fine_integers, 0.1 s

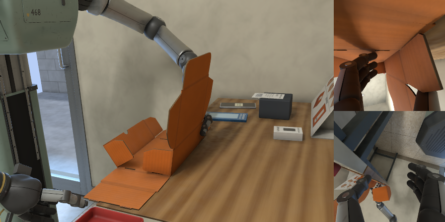R 339 -284 749, 32 70 -64, -91 5 -40, 84, tips 0 -52 145, 23 50 147, 0 50 146, -23 50 147. L 512 109 800, 20 -81 -56, 98 16 13, 56, tips 0 38 145, 23 -36 147, 0 -36 146, -23 -36 146. Base. Camera 793 -760 1135, -36 89 -28, 93 37 -5
33917,-28429,74890,-17154,15120,3114,8373,0,-5171,14530,2303,5048,14681,0,4973,14642,-2303,4955,14654,51235,10903,79985,15104,16561,-6625,5576,0,3777,14495,2303,-3581,14650,0,-3569,14649,-2303,-3568,14650,0,0,0

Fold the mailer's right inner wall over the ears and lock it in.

33997,-27430,72613,-17157,14999,2935,8378,0,-5130,14533,2303,5102,14683,0,4980,14638,-2303,4987,14653,50856,10838,78390,15113,16508,-6437,5333,0,3512,14516,2303,-4326,14920,0,-3555,14688,-2303,-3555,14688,-3,2,1
